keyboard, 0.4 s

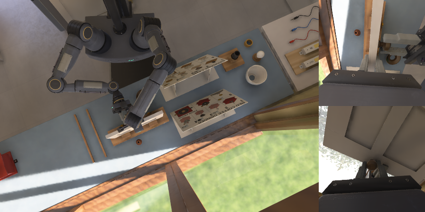R -190 1278 86, 41 0 -91, 77 53 35, 30. L -135 1278 75, -2 100 -1, -41 0 91, 19. Base. Camera 1520, 0 99 14, 100 0 0

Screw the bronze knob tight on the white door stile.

R> r1 i6 l12 x30 L> x18
